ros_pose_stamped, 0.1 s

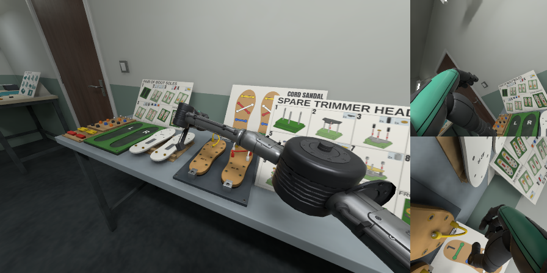R 793 -97 99, 35 -85 -39, 88 44 -18, 15, tips 18 26 107, 18 68 108, 6 43 75, -10 40 66, -21 39 60. L 474 236 454, 76 1 -65, -65 0 -76, 96, tips 15 12 123, 21 -106 124, 4 -106 125, -13 -107 122, -28 -104 102. Base. Head -5 8. Camera 232 -8 331, 90 -9 -43, -9 -100 3
right_pose: {position: {x: 0.7931, y: -0.0974, z: 0.0986}, orientation: {x: 0.395, y: 0.734, z: -0.351, w: 0.426}}
right_gripper: {position: 0.0146}
right_thumb: {thumb_x: 0.0175, thumb_y: 0.0260, thumb_z: 0.1066}
right_index: {index_x: 0.0176, index_y: 0.0681, index_z: 0.1081}
right_middle: {middle_x: 0.0061, middle_y: 0.0432, middle_z: 0.0745}
right_ring: {ring_x: -0.0097, ring_y: 0.0402, ring_z: 0.0659}
right_little: {little_x: -0.0210, little_y: 0.0392, little_z: 0.0598}
left_pose: {position: {x: 0.4743, y: 0.2363, z: 0.4536}, orientation: {x: -0.645, y: 0.641, z: -0.293, w: 0.295}}
left_gripper: {position: 0.0960}
left_thumb: {thumb_x: 0.0151, thumb_y: 0.0120, thumb_z: 0.1231}
left_index: {index_x: 0.0211, index_y: -0.1057, index_z: 0.1242}
left_middle: {middle_x: 0.0040, middle_y: -0.1062, middle_z: 0.1253}
left_ring: {ring_x: -0.0125, ring_y: -0.1069, ring_z: 0.1215}
left_little: {little_x: -0.0281, little_y: -0.1044, little_z: 0.1022}
base: {forward: 0.0000, left: 0.0000, turn_left: 0.000}
head: {pan: -0.092, tilt: 0.144}

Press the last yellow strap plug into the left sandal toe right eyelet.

right_pose: {position: {x: 0.7843, y: -0.0991, z: 0.1031}, orientation: {x: 0.405, y: 0.770, z: -0.294, w: 0.396}}
right_gripper: {position: 0.0145}
right_thumb: {thumb_x: 0.0174, thumb_y: 0.0258, thumb_z: 0.1066}
right_index: {index_x: 0.0176, index_y: 0.0682, index_z: 0.1081}
right_middle: {middle_x: 0.0060, middle_y: 0.0432, middle_z: 0.0746}
right_ring: {ring_x: -0.0098, ring_y: 0.0401, ring_z: 0.0656}
right_little: {little_x: -0.0216, little_y: 0.0393, little_z: 0.0594}
left_pose: {position: {x: 0.4746, y: 0.2358, z: 0.4533}, orientation: {x: -0.645, y: 0.641, z: -0.293, w: 0.294}}
base: {forward: 0.0000, left: 0.0001, turn_left: 0.000}
head: {pan: -0.095, tilt: 0.144}
